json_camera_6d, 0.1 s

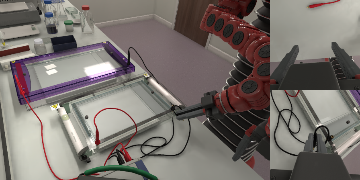R 155 85 686, -72 32 62, 9 -84 54, 7. L 282 194 481, -5 77 63, -52 -56 65, 80. Camera 589, 5 -77 -63
{"right": {"position": [0.155, 0.085, 0.686], "rotation": [-0.693, -0.437, -0.573, 0.086, -0.840, 0.536], "gripper": 0.007}, "left": {"position": [0.282, 0.194, 0.481], "rotation": [-0.856, 0.296, -0.424, -0.515, -0.563, 0.646], "gripper": 0.080}}

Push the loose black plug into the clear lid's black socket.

{"right": {"position": [0.153, 0.040, 0.680], "rotation": [-0.386, -0.676, -0.628, 0.294, -0.736, 0.610], "gripper": 0.000}, "left": {"position": [0.282, 0.194, 0.481], "rotation": [-0.855, 0.297, -0.424, -0.516, -0.563, 0.646], "gripper": 0.080}}
